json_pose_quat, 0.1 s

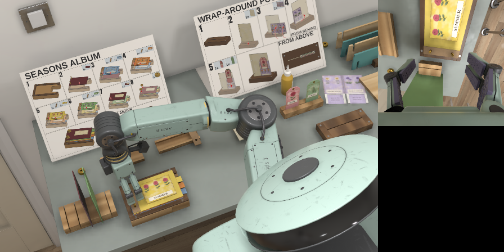R 661 216 120, 3 -2 -100, -100 -8 -3, 100. Base. Camera -224 288 1337, 62 -19 -76, -39 -92 -9
{"arm": {"position": [0.661, 0.216, 0.120], "rotation": [0.004, -0.733, 0.680, -0.015], "gripper": 0.100}, "base": [0.000, 0.000, 0.000]}

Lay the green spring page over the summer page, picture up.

{"arm": {"position": [0.660, 0.220, 0.148], "rotation": [0.002, -0.784, 0.619, -0.042], "gripper": 0.060}}
